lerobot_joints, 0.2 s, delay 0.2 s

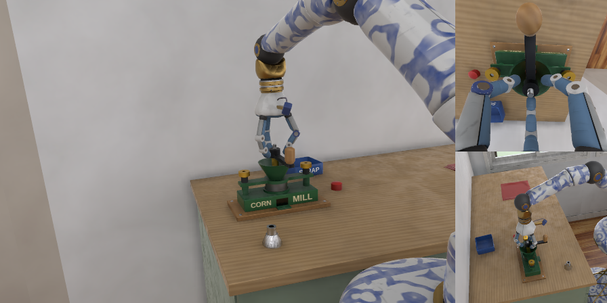R joints -8 42 1 66 -1 73 -54, 622 92 154, 0 0 -100, 45 89 0, 41, tips 0 -29 146, 24 14 147, -25 15 146. Torso joints 578. Base. Camera -213 364 369, 96 -17 -23, -19 -98 -8
{"j1.pos": -8.4, "j2.pos": 41.6, "j3.pos": 1.4, "j4.pos": 65.6, "j5.pos": -0.8, "j6.pos": 73.0, "j7.pos": -53.7, "grip.pos": 29, "thumb_x.pos": 0.0, "thumb_y.pos": -28.9, "thumb_z.pos": 146.3, "index_x.pos": 24.2, "index_y.pos": 13.8, "index_z.pos": 146.6, "middle_x.pos": -25.2, "middle_y.pos": 14.6, "middle_z.pos": 146.3, "t1.pos": 578.1, "forward.pos": 0.0, "left.pos": 0.0, "turn_left.pos": 0.0}

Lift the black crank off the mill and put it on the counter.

{"j1.pos": -8.4, "j2.pos": 41.5, "j3.pos": 1.4, "j4.pos": 65.9, "j5.pos": -0.8, "j6.pos": 72.6, "j7.pos": -53.7, "grip.pos": 27, "thumb_x.pos": 0.0, "thumb_y.pos": -26.9, "thumb_z.pos": 146.3, "index_x.pos": 21.3, "index_y.pos": 12.8, "index_z.pos": 146.6, "middle_x.pos": -23.2, "middle_y.pos": 13.6, "middle_z.pos": 146.3, "t1.pos": 578.1, "forward.pos": -0.1, "left.pos": 0.0, "turn_left.pos": 0.0}
